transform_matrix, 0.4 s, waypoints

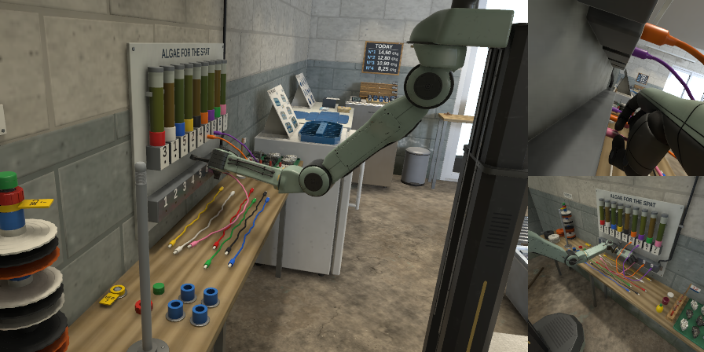R 763 -329 881, 32 -49 -81, -10 -87 49, 0, tips 19 46 128, 25 76 131, 8 54 76, -14 52 67. Camera 252 1183 1400, 20 -93 -31, -97 -23 5
matrix: 0.943 -0.100 0.318 0.763 0.075 -0.866 -0.494 -0.329 0.325 0.489 -0.809 0.881; gripper: 0.000; thumb: 0.019 0.046 0.128; index: 0.025 0.076 0.131; middle: 0.008 0.054 0.076; ring: -0.014 0.052 0.067

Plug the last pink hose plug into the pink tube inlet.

matrix: 0.927 0.006 0.375 0.736 0.188 -0.873 -0.450 -0.280 0.325 0.488 -0.810 0.897; gripper: 0.019; thumb: 0.021 0.031 0.128; index: 0.023 0.084 0.131; middle: 0.008 0.054 0.084; ring: -0.014 0.048 0.076
